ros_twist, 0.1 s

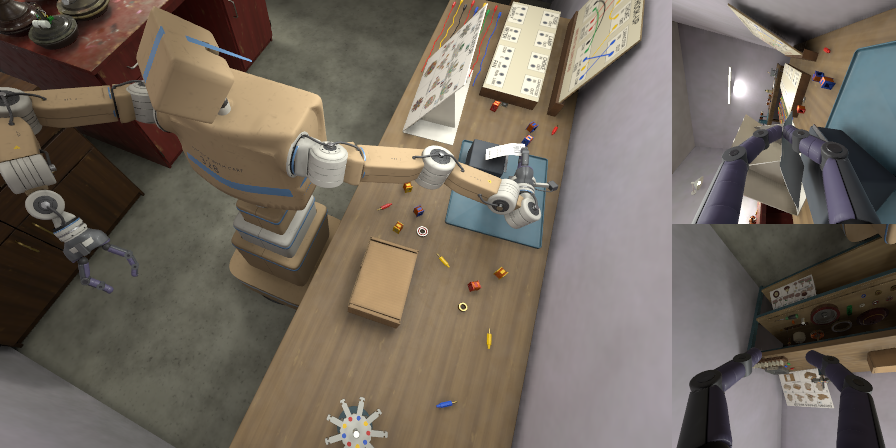R 481 -102 981, 31 58 -75, -88 48 0, 51, tips 0 -34 146, 0 33 146. L -329 768 952, -99 -10 -14, 10 27 -96, 0, tips 0 6 146, 0 -7 146. Base. Camera 473 516 1785, -39 -20 -90, -40 92 -3

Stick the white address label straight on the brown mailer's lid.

right_twist: {linear: {x: 0.000, y: 0.000, z: 0.000}, angular: {x: 0.00, y: 0.00, z: 0.00}}
right_gripper: {position: 0.051}
right_thumb: {thumb_x: 0.000, thumb_y: 0.000, thumb_z: 0.000}
right_index: {index_x: 0.000, index_y: 0.000, index_z: 0.000}
left_twist: {linear: {x: 0.000, y: 0.000, z: 0.019}, angular: {x: 0.00, y: 0.00, z: 0.00}}
left_gripper: {position: 0.000}
left_thumb: {thumb_x: 0.000, thumb_y: 0.000, thumb_z: 0.000}
left_index: {index_x: 0.000, index_y: 0.000, index_z: 0.000}
cmd_vel: {linear: {x: 0.000, y: 0.000}, angular: {z: 0.00}}
